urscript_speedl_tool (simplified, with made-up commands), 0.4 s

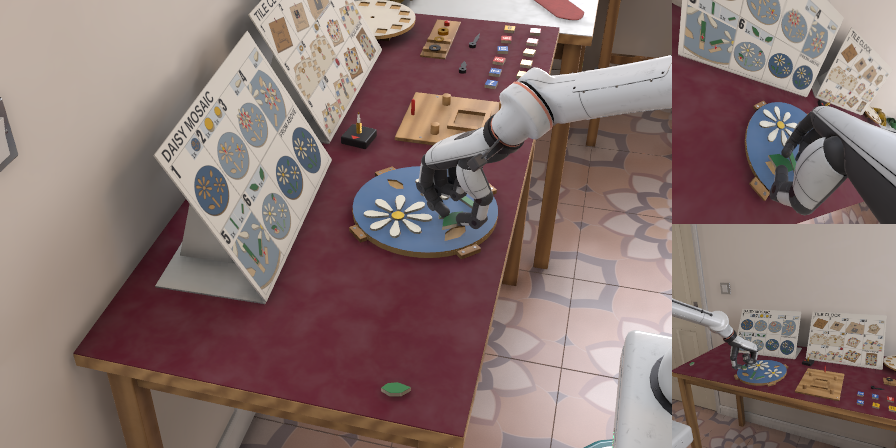R 172 926 1210, 4 100 -4, -69 6 72, 7, tips 24 44 155, 25 83 158, 9 62 98, -14 58 87, -30 57 78. Base. Camera 969, -2 61 79, 100 3 0

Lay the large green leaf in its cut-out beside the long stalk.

speedl(in_tool([-0.020, 0.005, 0.043, -0.02, 0.00, -0.09]), a=5)
rq_move(255)
set_thumb([0.000, 0.000, 0.000])
set_index([0.000, 0.000, 0.000])
set_middle([0.000, 0.000, 0.000])
set_ring([0.000, 0.000, 0.000])
set_little([0.000, 0.000, 0.000])
set_base([0.000, 0.000, 0.000])
